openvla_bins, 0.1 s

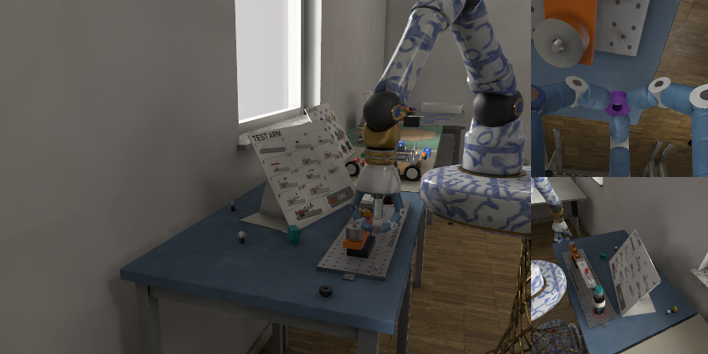R 229 116 928, 0 97 22, 73 15 -66, 16, tips 0 -17 132, 13 8 131, -13 8 132. Base. Camera 445, -2 -97 -24

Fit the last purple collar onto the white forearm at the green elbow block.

133 117 146 128 128 128 2 128 128 128 128 128 128 128 128 128 128 128 128
